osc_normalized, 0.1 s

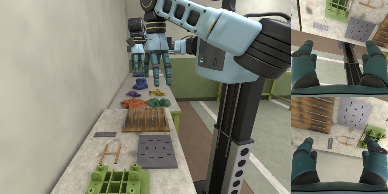R 448 -158 451, 0 0 -100, 0 100 0, 112, tips 19 -66 131, 19 66 131, -19 66 131, -19 -66 131. L 448 182 476, 0 0 -100, 0 -100 0, 112, tips 19 66 131, 19 -66 131, -19 -66 131, -19 66 131. Base. Camera 587 637 583, -20 -92 -35, -97 23 -3

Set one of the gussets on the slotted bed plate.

[-0.011, -0.028, 0.015, 0.000, 0.004, 0.084, -0.86, 0.000, 0.069, 0.000, 0.000, -0.062, 0.000, 0.000, -0.062, 0.000, 0.000, 0.062, 0.000, -0.024, 0.047, -0.022, 0.000, 0.000, 0.000, -1.00, 0.000, 0.000, 0.000, 0.000, 0.000, 0.000, 0.000, 0.000, 0.000, 0.000, 0.000, 0.000, 0.000, 0.000, 0.000]
